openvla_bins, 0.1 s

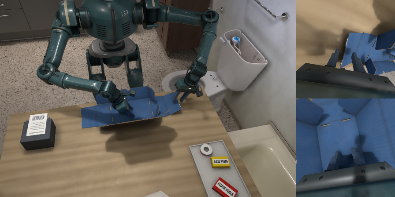R -87 65 1139, 44 51 74, 23 74 -64, 36. L 157 3 1174, -38 66 65, -90 -10 -42, 40. Base. Camera 924, 4 -65 -75

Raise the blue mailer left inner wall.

128 128 128 128 128 128 84 128 131 131 127 127 129 93 128 128 128
